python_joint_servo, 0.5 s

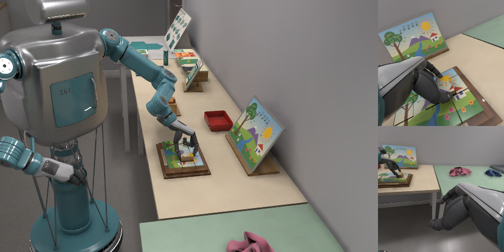R joints 32 50 -13 97 88 -71 6, 497 -271 141, -20 54 -82, 94 34 0, 34, tips 15 13 124, 15 80 126, 6 44 74. L joints 55 34 -65 101 14 -87 116, 577 189 59, 30 -25 -92, -63 -78 0, 29, tips 15 -16 124, 15 -76 125, 7 -45 63. Torso joints 297. Base. Camera 1354 -783 842, -55 69 -47, 77 63 3
right.servo_j([0.551, 0.877, -0.235, 1.687, 1.529, -1.231, 0.098])
right.gripper.move(0.034)
right.move_thumb(0.015, 0.013, 0.124)
right.move_index(0.015, 0.080, 0.126)
right.move_middle(0.006, 0.044, 0.074)
left.servo_j([0.968, 0.596, -1.133, 1.763, 0.253, -1.525, 2.023])
left.gripper.move(0.029)
left.move_thumb(0.015, -0.016, 0.124)
left.move_index(0.015, -0.076, 0.125)
left.move_middle(0.007, -0.045, 0.063)
torso.move(0.297)
base.move(0.000, 0.000, 0.000)

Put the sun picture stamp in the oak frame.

right.gripper.move(0.033)
right.move_thumb(0.015, 0.012, 0.124)
right.move_index(0.015, 0.080, 0.125)
left.servo_j([0.953, 0.591, -1.139, 1.743, 0.235, -1.503, 2.029])
left.gripper.move(0.014)
left.move_thumb(0.016, -0.033, 0.121)
left.move_index(0.017, -0.060, 0.122)
